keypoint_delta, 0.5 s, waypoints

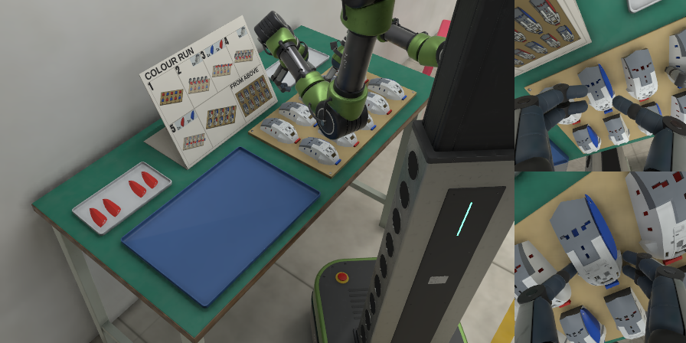R 278 1025 1440, -2 100 4, 88 0 47, 63, tips 0 -40 145, 12 40 147, -12 40 147. L 114 956 1334, 4 100 1, 92 -4 39, 31, tips 0 24 129, 12 -24 131, -12 -23 130. Base. Camera 1050, 0 70 71, 100 0 0

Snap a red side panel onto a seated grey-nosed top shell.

R500487500495499497504499502t500497500i500502500m500502500 L500500500504500502496500498t500500500i500500500m500500500 B500500500
